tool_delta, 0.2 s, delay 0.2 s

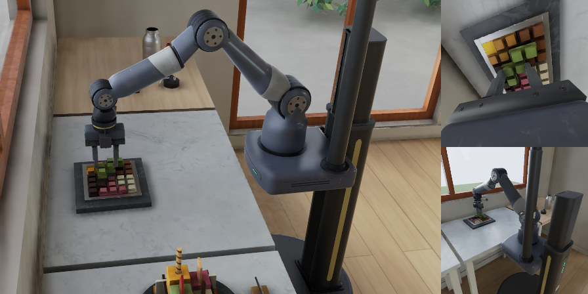R -279 940 1430, 0 100 0, 98 0 22, 45. Base. Camera 1836, 3 52 86, 100 -6 0

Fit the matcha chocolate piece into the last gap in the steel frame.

R500497516501500498495 B500500500
